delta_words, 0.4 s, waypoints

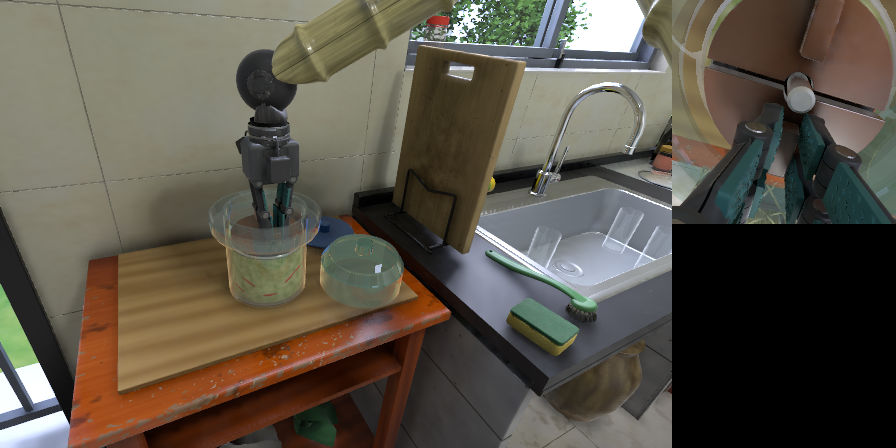R -86 322 548, 3 100 -6, 89 0 46, 14. Camera 463, 4 50 87, 100 -7 0

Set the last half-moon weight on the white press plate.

R down 6 tipaway 0 close 13
